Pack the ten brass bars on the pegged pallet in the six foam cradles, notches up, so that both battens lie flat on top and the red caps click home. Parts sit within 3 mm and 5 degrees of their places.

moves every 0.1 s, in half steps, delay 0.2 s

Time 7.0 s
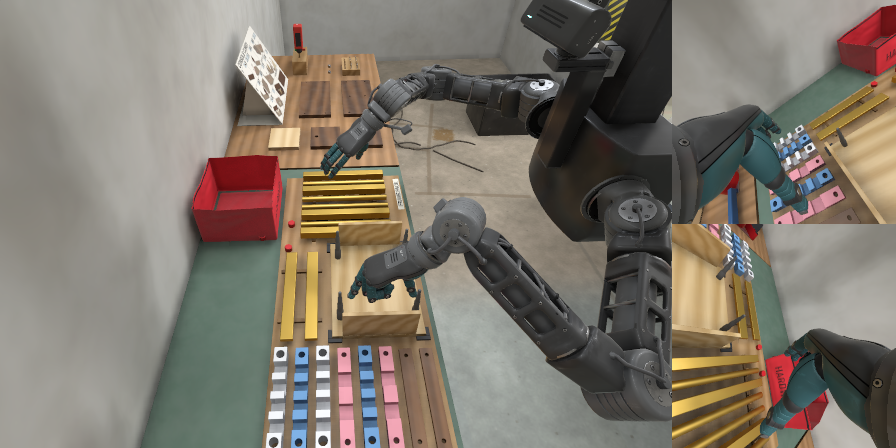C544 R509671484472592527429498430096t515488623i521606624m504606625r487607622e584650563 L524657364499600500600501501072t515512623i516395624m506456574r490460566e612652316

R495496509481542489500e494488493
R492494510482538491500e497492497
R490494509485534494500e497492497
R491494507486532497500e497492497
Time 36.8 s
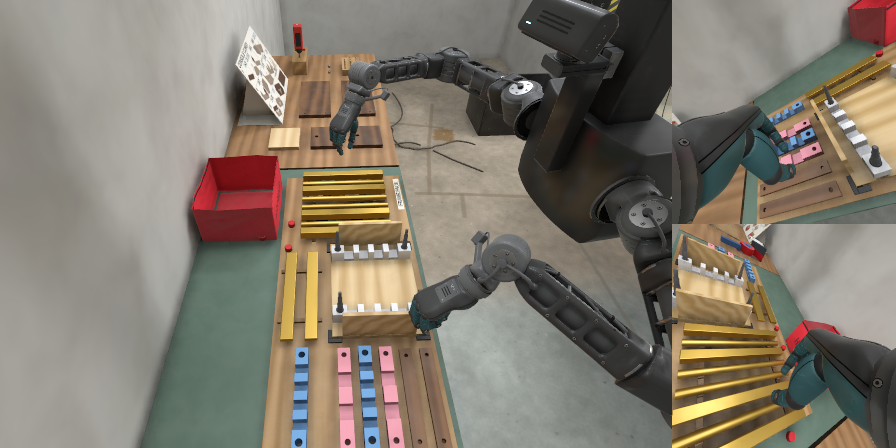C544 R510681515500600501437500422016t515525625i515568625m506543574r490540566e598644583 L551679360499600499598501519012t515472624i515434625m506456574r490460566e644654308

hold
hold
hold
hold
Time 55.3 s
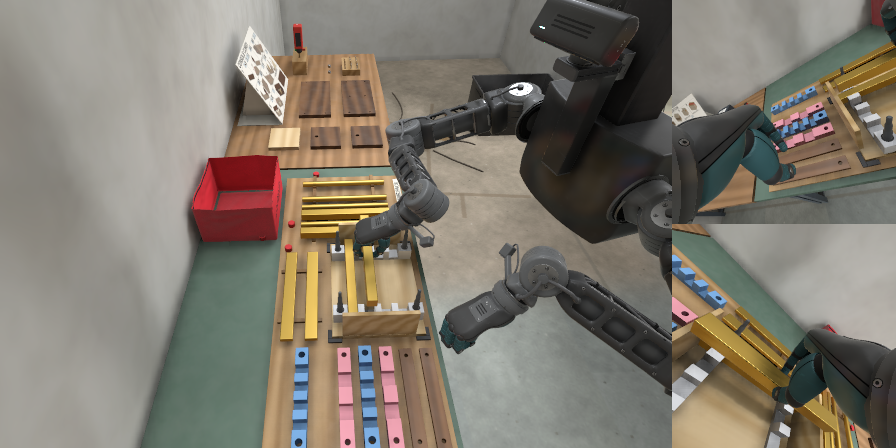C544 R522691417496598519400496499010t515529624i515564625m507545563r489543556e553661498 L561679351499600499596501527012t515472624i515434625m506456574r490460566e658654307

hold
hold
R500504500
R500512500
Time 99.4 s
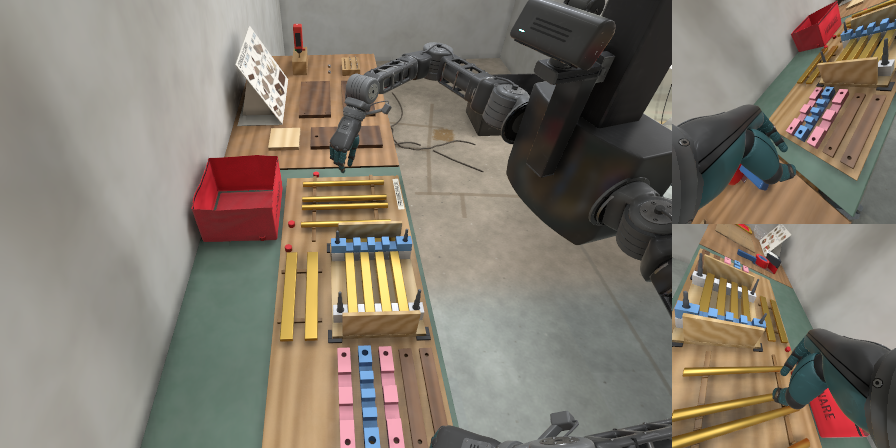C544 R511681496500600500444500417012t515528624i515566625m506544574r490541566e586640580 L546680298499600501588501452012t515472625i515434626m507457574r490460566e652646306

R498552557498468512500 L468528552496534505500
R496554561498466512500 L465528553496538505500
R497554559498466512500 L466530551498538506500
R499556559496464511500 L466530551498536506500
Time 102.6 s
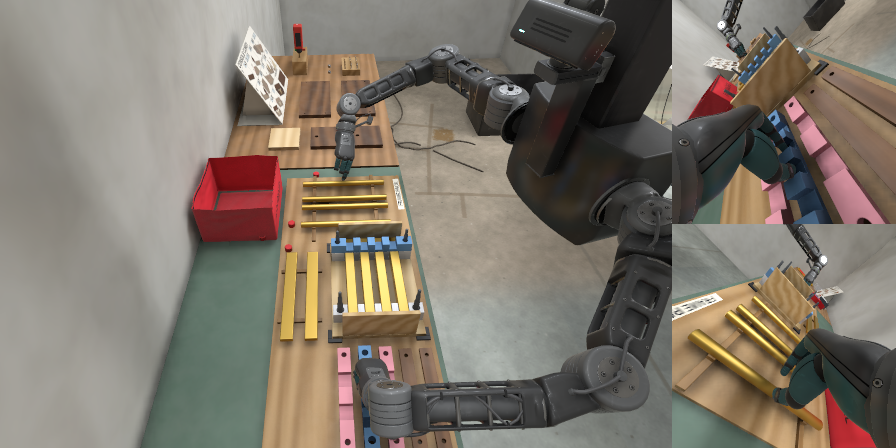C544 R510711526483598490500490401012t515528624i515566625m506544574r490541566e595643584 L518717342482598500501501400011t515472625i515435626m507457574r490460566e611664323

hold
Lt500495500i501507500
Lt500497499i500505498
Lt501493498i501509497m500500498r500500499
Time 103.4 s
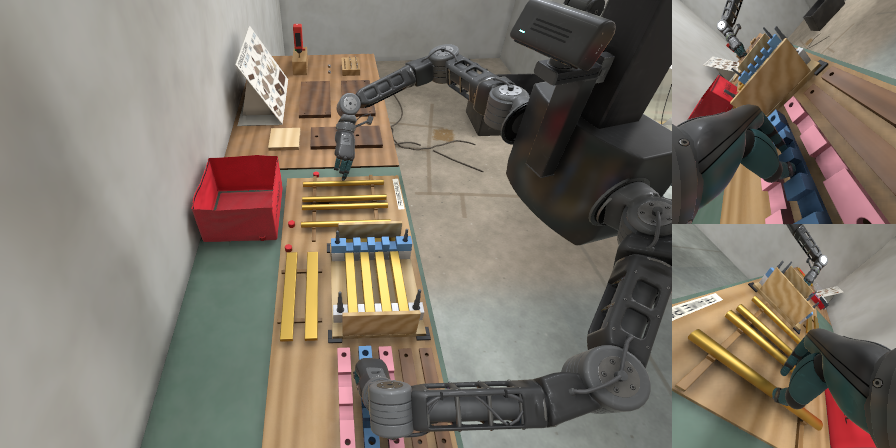C544 R510711526483598490500490401012t515528624i515566625m506544574r490541566e595643584 L518717342482598500501501400007t515470625i516440626m507456572r490460564e611664323

L500470500m500500497
L500450500500498500500m500500497r500500497
L499434502500492500500
L500436504500480500500i502513496m500500497r500499497
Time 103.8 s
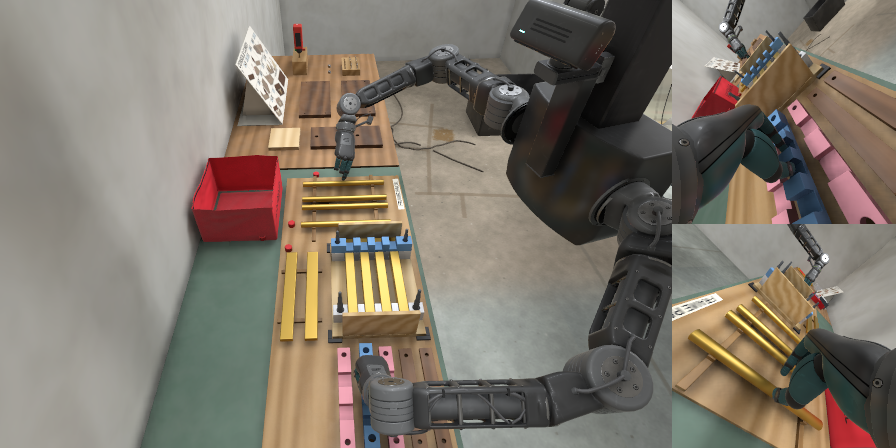C544 R510711526483598490500490401012t515528624i515566625m506544574r490541566e595643584 L518713342482598500502501400006t515469624i516439626m507456569r490460561e612663322

L502446507501470498500
L502452511501464498500m500500497r500499498
L502454518500462500500
L503456525500464500500m500499498r500499499e529478481
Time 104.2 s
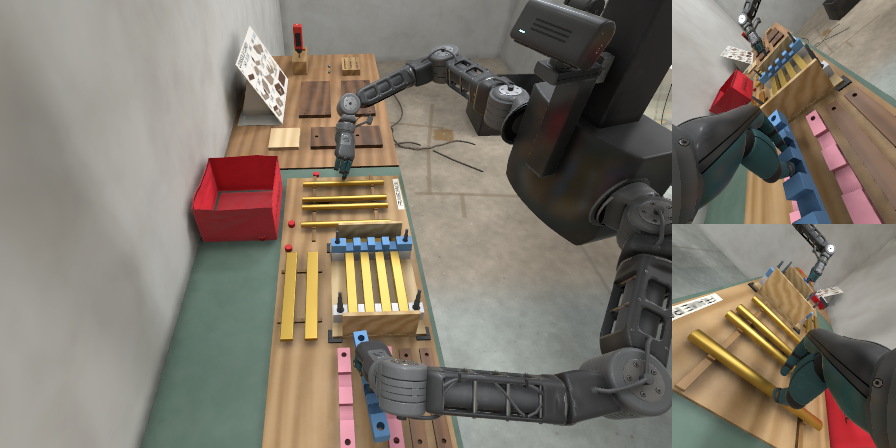C544 R510711525483598490500490401012t515528624i515566625m506544574r490541566e595643584 L518699343482598497518501402006t515469624i516439626m507456566r490459558e615659319

L506460530502464501500
L504464534502462501500
L507470539500462500500
L507474543500464500500
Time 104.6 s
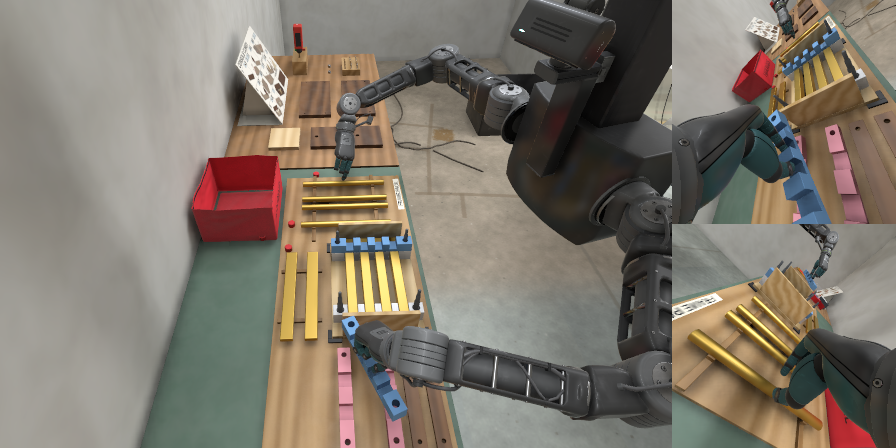C544 R510711525483598490500490401012t515528624i515566625m506544574r490541566e595643584 L519690348483598493545501411007t515469624i516439626m507455564r490458556e621655315

L506480547500464500500
L508486548501464498500
L507490550500462500500
L507494550500462500500
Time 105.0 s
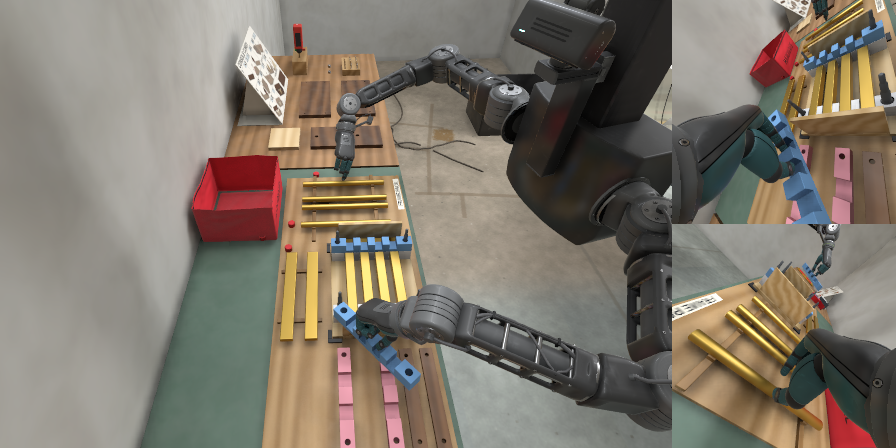C544 R510711526483598490500490401012t515528624i515566625m506544574r490541566e595643584 L521685358486598488568501426007t515469624i516439626m507455564r490458556e625652313

L509496550502464501500
L509496550502464501500e483488506
L507494550500462500500e475490510
L507496550500462500500
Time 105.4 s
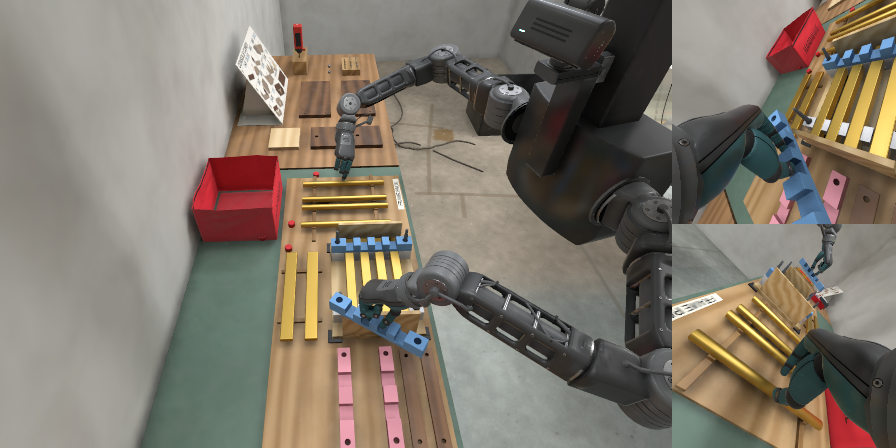C544 R510711526483598490500490401012t515528624i515566625m506544574r490541566e595643584 L523684368490598486585501448007t515469624i516439626m507455564r490458556e623651313

L506498552500462500500
L506498552500462500500
L507498550500464500500
L509500550500464500500
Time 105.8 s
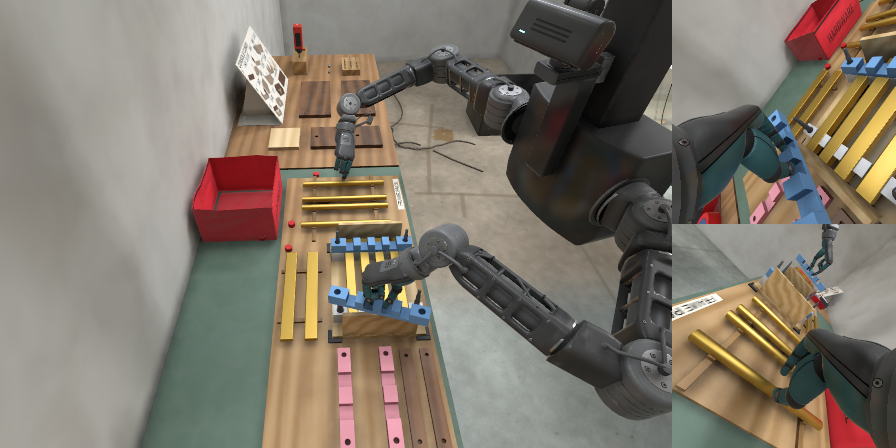C544 R510711526483598490500490401012t515528624i515566625m506544574r490541566e595643584 L524683378493598484596501470007t515469624i516439626m507455564r490458556e616650317

L508504548500464500500
L506508541500478500500
L505510527500492500500
L503508514
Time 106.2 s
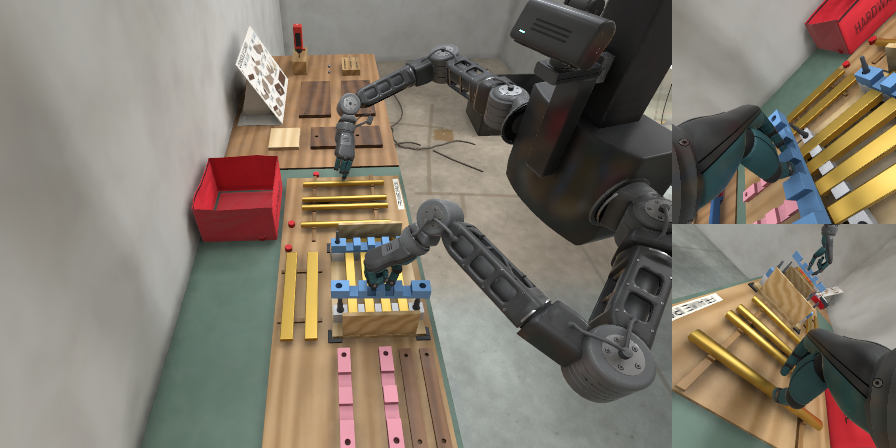C544 R510711525483598490500490401012t515528624i515566625m506544574r490541566e595643584 L526683388498599483600502497007t515469624i516439626m507455564r490458556e606650323

hold
hold
hold
R500512500 L501506498
R500526500 L499516497
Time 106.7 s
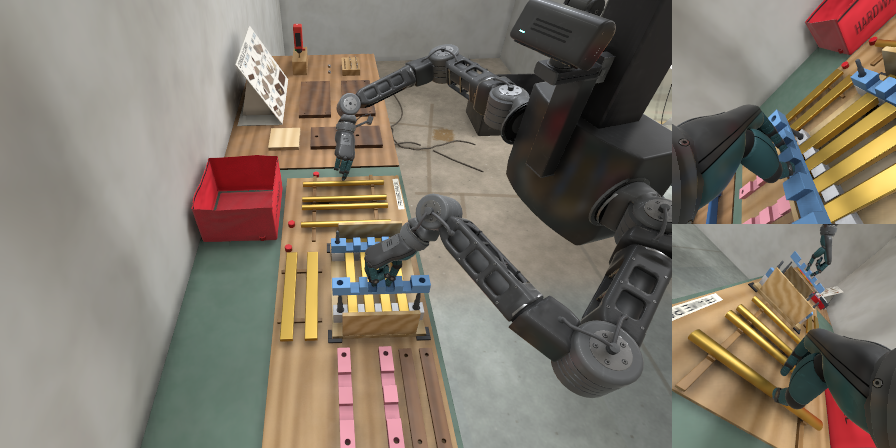C544 R510711526483598490500490401012t515528624i515566625m506544574r490541566e595643584 L527685392498599483600502501007t515469624i516439626m507455564r490458556e604651326

R501532498497500501500 L499532497e502506501
R500530500 L500546500
R500526500500500500500 L502556501499498502500
R500520500 L502562501501496503500
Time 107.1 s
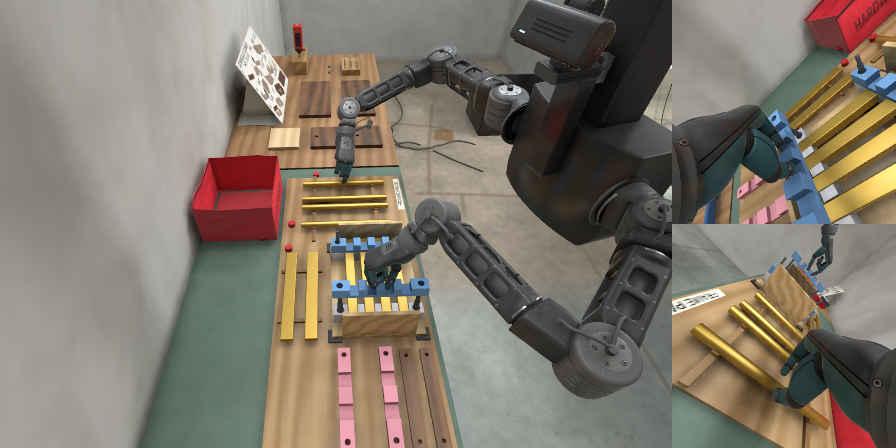C544 R510715525483598490500490401012t515528624i515566625m506544574r490541566e594644583 L527687392498598483600502501007t515469624i516439626m507455564r490458556e604652325

R500510500 L500552500501498503500
R500504500 L500538500
L500526500
L500520500
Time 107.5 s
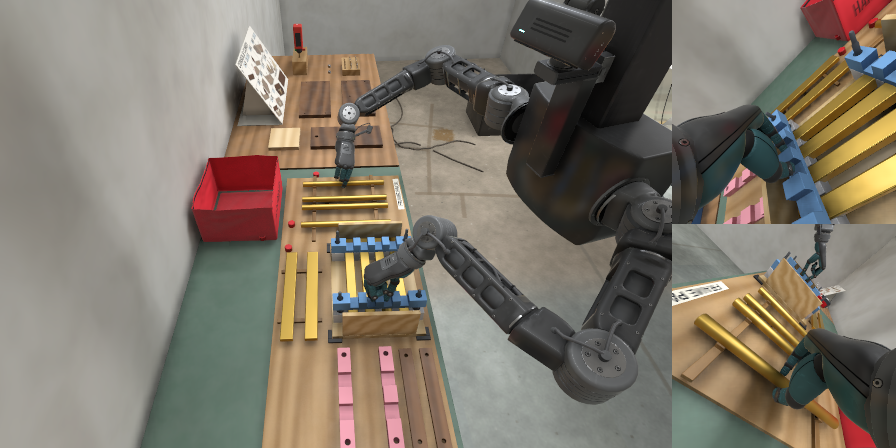C544 R510720525482598489500489401012t515528624i515566625m506544574r490541566e593644583 L527701392498599483600503503007t515469624i516439626m507455564r490458556e605657325

L500512500
hold
Lt503488497m500500499r500499499
hold
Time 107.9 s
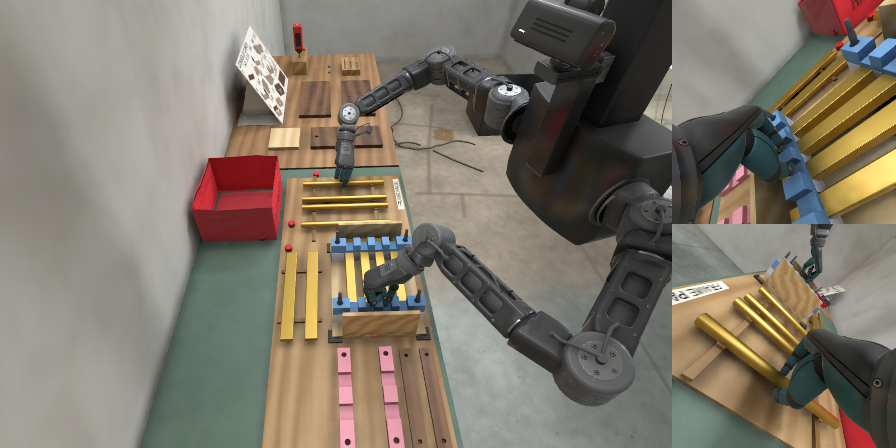C544 R510720525482598489500489401012t515528624i515566625m506544574r490541566e593644583 L527705392497599483600503503007t515469624i516439626m507455564r490458556e606659326

Rt500504500i500495500 Lt502491498i502509498
Lt500497499i500503499r500501500
Ri500494500 Lt500501500i500499500m500500501r500501501
Rt500499500 Lt499503500i499497500
Rt501503499i501495498 Lt500503500i500496500
Rt501508498i501491497m500500497r500500498
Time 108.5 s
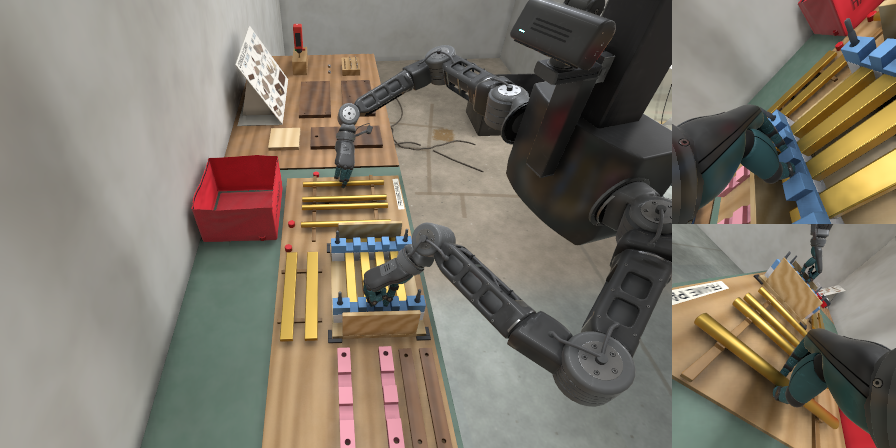C544 R510720525482598489501489401007t515531624i515562626m506544574r490541566e593644583 L527705392497599483600503503008t515470624i515439626m507455563r490457556e606659326

Rt502512497i502489496r500500497 Lt500502500
Rt501511497m500500497 Lt500503500i499497500
Rt501511497m500500497r500500497
Rm500500497r500500497 Lt500504500i499497500
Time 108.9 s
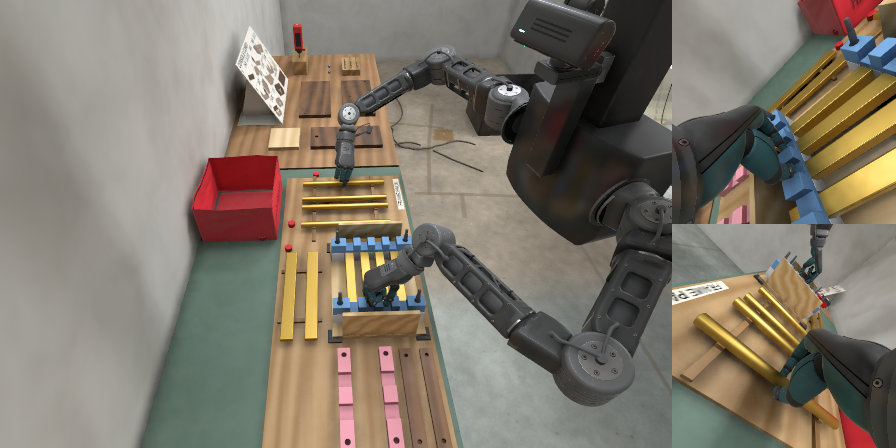C544 R510720525482598489500489401006t515531624i516560625m506544572r490541564e593644583 L527705392497599483600503503010t515471624i516437625m507455564r490458556e606660326

Rm500500497 Li499496500
Rm500500497r500500497 Lt500504501
Lt500504501
R500498500m500500497r500501497 Lt501503501i500497501m499501511r500502510
R500486500 Lt501497500i501503500m499501509r500502508
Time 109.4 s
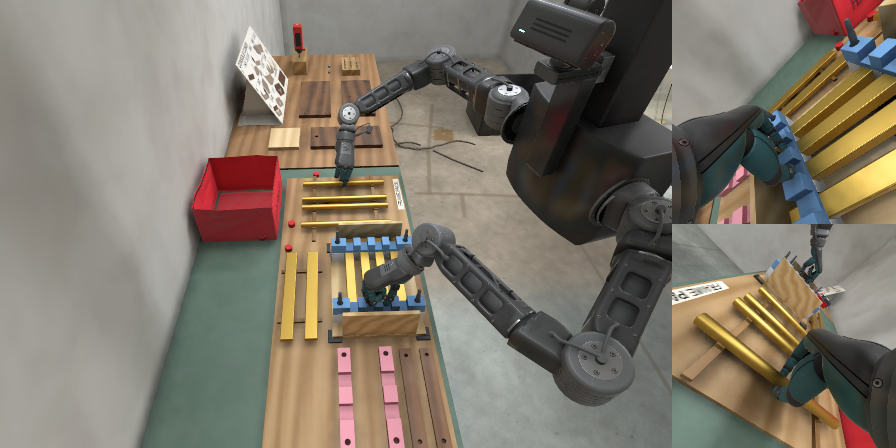C544 R510720525482598489500489401006t515531624i516560625m507544567r490541559e593644583 L527705392497599483600503503012t515472624i515436625m507455564r490458556e606659326

R500468500m500500497r500501498 L500500500t501495499i501505499m499501504r500501504
R500442496500506500500 L500498500i500504499m500500497r500499497
R500420489500516500500 L500494500t500497500r500500497
R502414471500526500500m500501499r499501499 L500484500t500499500i500501500r500500498
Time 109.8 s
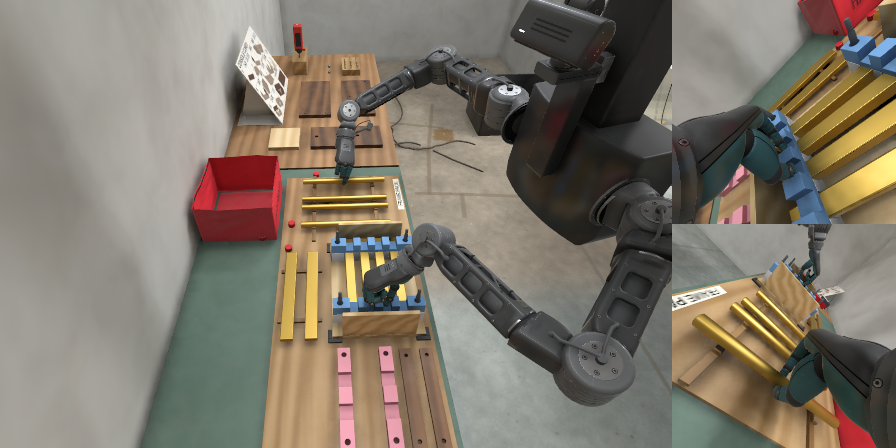C544 R510715525482598489500489401006t515531624i516560625m507544564r490542557e594644583 L527705392498599483600503503008t515470624i516438625m506457571r490459563e606659326

R503422452500534500500 L500472500500498500500m500500501r500500501
R503438430500536500500 L498458495500490500500t499500500i500500501e490478503
R501456417500536500500 L493450489500480500500m500500502r500500502e485474505
R501472406498538499500 L489456479500472500500t500501500m500500502e484480509
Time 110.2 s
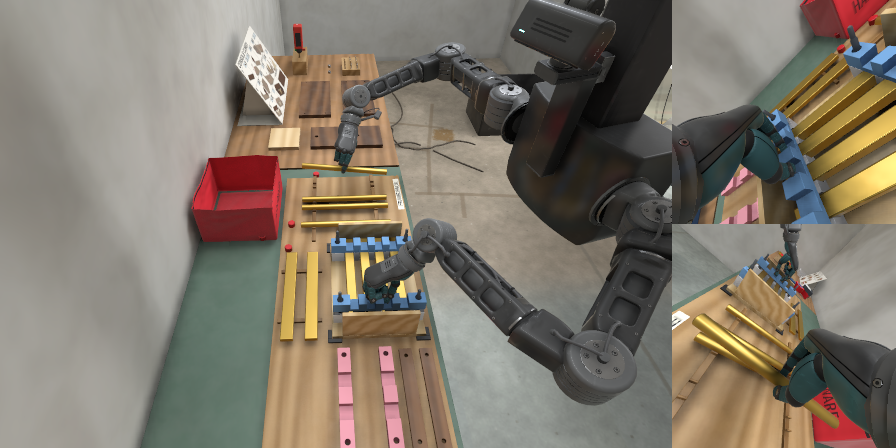C544 R510698518480598494479490403006t515531624i516560625m507545563r489543556e599642585 L527700392498599483600503504008t515470624i516438625m506457569r490459561e606658326

R504482405498538499500 L486468469500466500500t500499500i500502499m500500502r500500502e486486510
R504488403500538500500 L482478461500464500500m500500502
R502490403500538500500 L480488456500464500500t500499500i499496500m500500502r500501503
R502492403497538501500 L479496454500462500500t500501500m500500502
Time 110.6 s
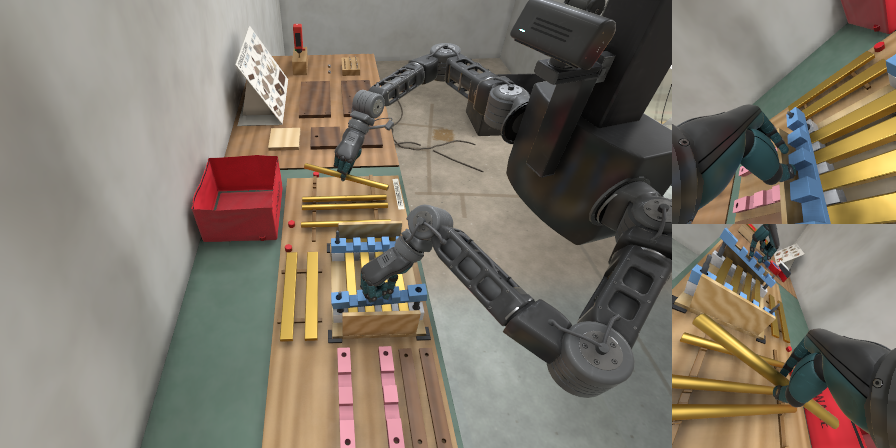C544 R510693498480598500454490412006t515531624i516560625m507545563r489543556e594642583 L525692387501599484597503526010t515472624i516438625m506457571r490459563e603654327

R504492405497538501500e418494452 L481502454498462499500m500500502e494502504
R504492405500538500500e408488438 L482508457498464499500i500499500e487500512
R502490404500540500500 L480510456500464500500
R502492403500540500500 L480510456500464500500
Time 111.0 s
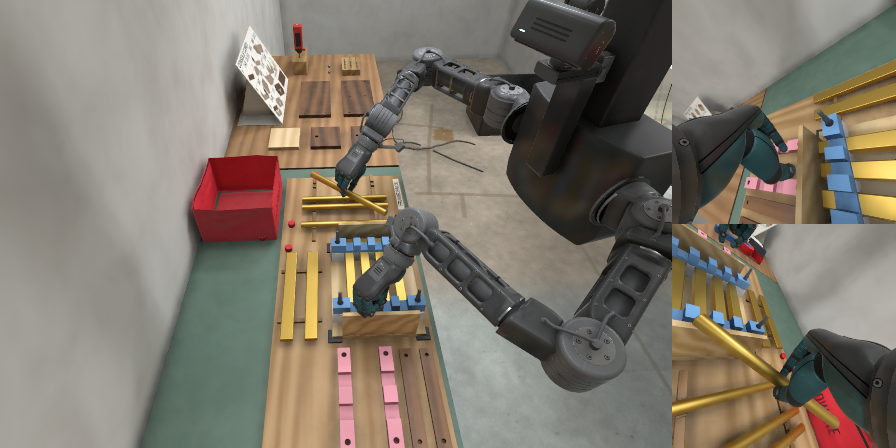C544 R511691477481598505431490428006t515531624i516560625m507545563r489543556e579642576 L521692377506599485586502551011t515472624i515434626m506457574r490460566e601654329

R502492403500538500500 L482512457500464500500
R504494403500536500500e417490385 L482514457500462500500
R502492404499538502500 L483514455500462500500
R502490404499538502500 L482512457500464500500
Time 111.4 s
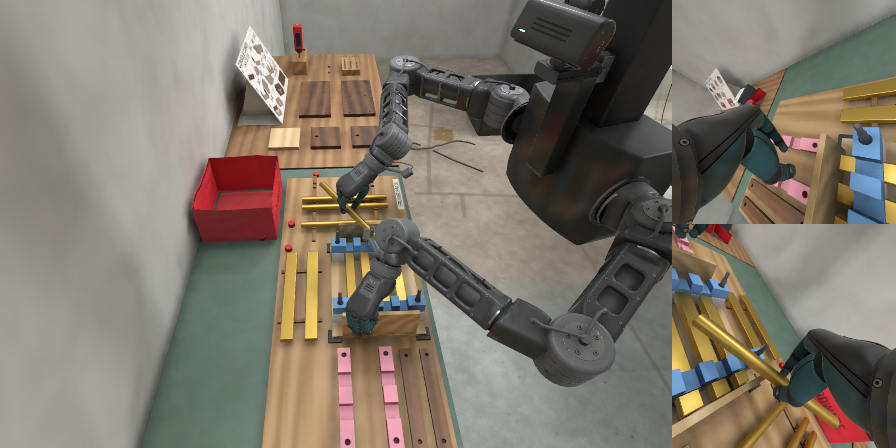C544 R511690457483598511413491451006t515531624i516560625m507545563r489543556e558641557 L517694368511599488568502573011t515472624i515435625m506457574r490460566e598654332

R504492403500538500500 L482512457498464499500e485496518
R504498403500536500500 L482516457498464499500
R502502404500536500500 L482516457500464500500
R503516412500532500500 L482518457500464500500
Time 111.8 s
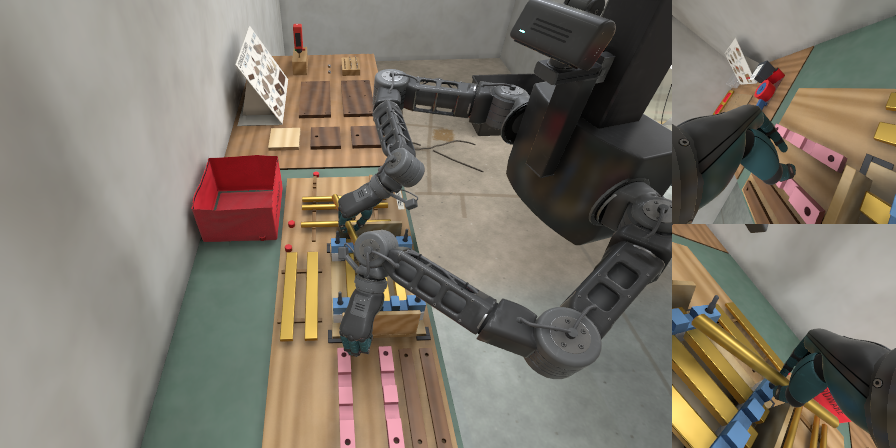C544 R512688436487598516403491477006t515531624i516560625m507545563r489543556e544639529 L513697358514599491545501589011t515472624i515435625m506457574r490460566e595655335

R504526422500526500500e499512395 L482518457500464500500
R501526453 L483520459500464500500
R500520483499504502500 L484524464500464500500
R500512500 L487532467500470500500
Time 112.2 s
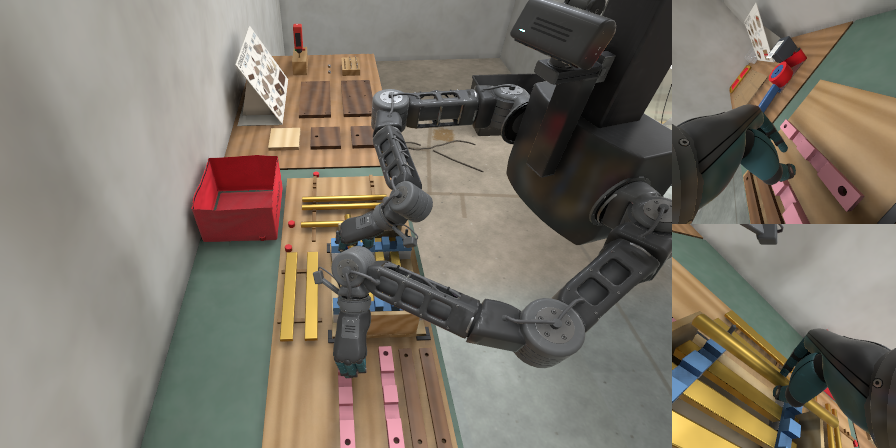C544 R512692420491598518400491498006t515531624i516560625m507545563r489543556e541641503 L509700350516599495523501597011t515472624i515435625m506457574r490460566e591656340

R500504500 L488536470499478502500
L491530478499488502500
L495520490
L499510497
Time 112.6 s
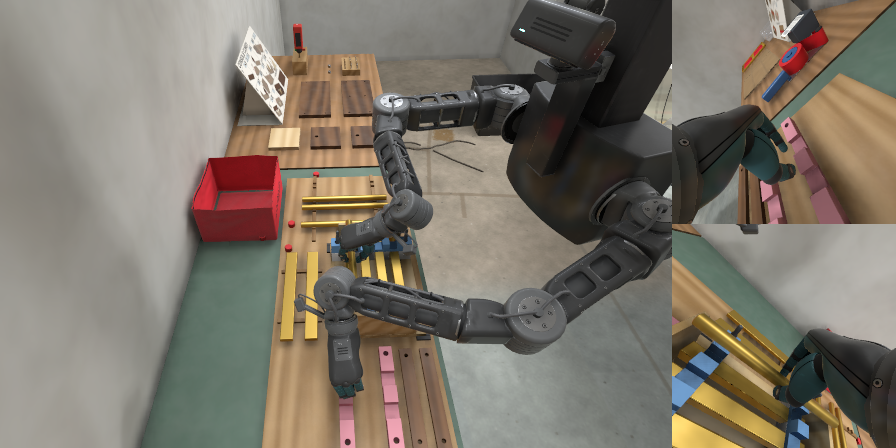C544 R512695417490598518400490500006t515531624i516560625m507545563r489543556e541643500 L506708342517599500499500600011t515472624i515435625m506457574r490460566e587658347

hold
hold
hold
R499504502
R499514502
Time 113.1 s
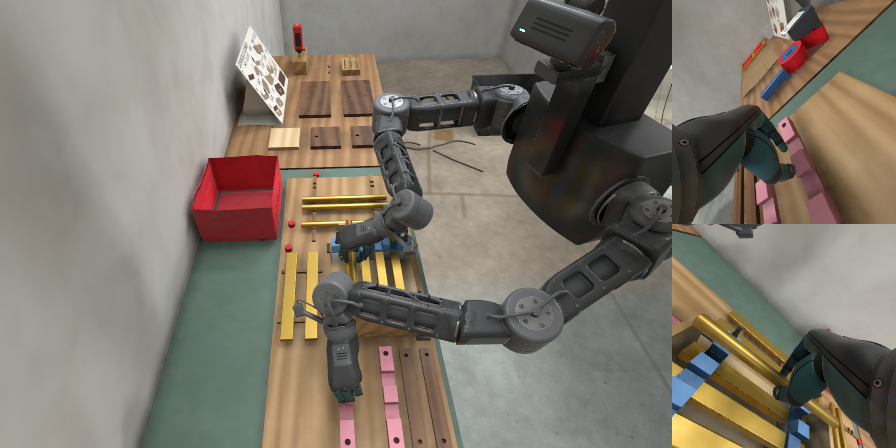C544 R512695417490598518400490499006t515531624i516560625m507545563r489543556e541643500 L506709341516599500499500600011t515472624i515435625m506457574r490460566e587659348

R500532500
R500544500
R500542500
R500532500
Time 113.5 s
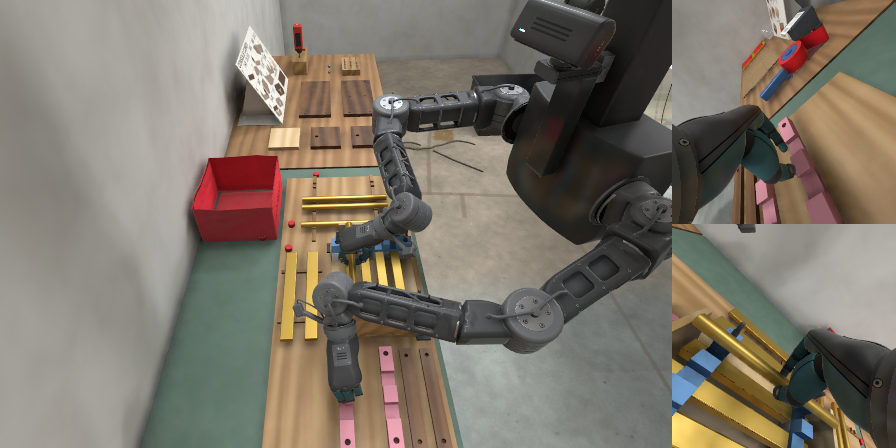C544 R512698417490598518400490499006t515531624i516560625m507545563r489543556e541644500 L505709341516599500499500600011t515472624i515435625m506457574r490460566e587659348

R498526499
R500520500
R500510500
hold
